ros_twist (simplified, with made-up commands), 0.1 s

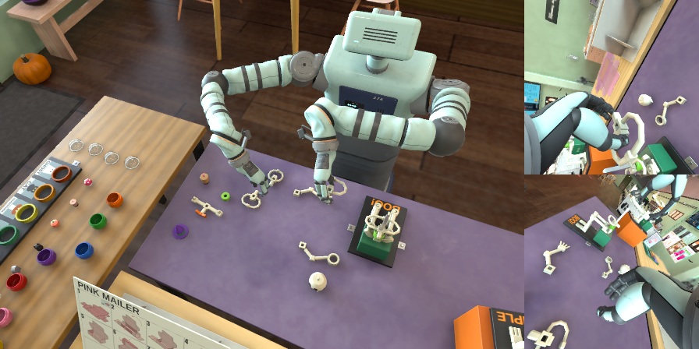R 547 -218 150, 0 0 -100, 34 94 0, 21, tips 13 23 105, 18 57 106, 4 56 105. L 547 0 265, 1 39 -92, -100 -8 -5, 40, tips 14 -17 105, 19 -68 106, 3 -71 105. Base. Camera 1065 96 1098, -49 -28 -82, -41 91 -7

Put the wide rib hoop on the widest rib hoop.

right_twist: {linear: {x: 0.000, y: 0.000, z: 0.000}, angular: {x: 0.00, y: 0.00, z: 0.00}}
right_gripper: {position: 0.022}
right_thumb: {thumb_x: 0.000, thumb_y: 0.000, thumb_z: 0.000}
right_index: {index_x: 0.000, index_y: 0.000, index_z: 0.000}
right_middle: {middle_x: 0.000, middle_y: 0.000, middle_z: 0.000}
left_twist: {linear: {x: 0.000, y: 0.004, z: 0.000}, angular: {x: 0.00, y: 0.00, z: 0.00}}
left_gripper: {position: 0.025}
left_thumb: {thumb_x: 0.000, thumb_y: 0.000, thumb_z: 0.000}
left_index: {index_x: 0.000, index_y: 0.000, index_z: 0.000}
left_middle: {middle_x: 0.000, middle_y: 0.000, middle_z: 0.000}
cmd_vel: {linear: {x: 0.000, y: 0.275}, angular: {z: -0.01}}
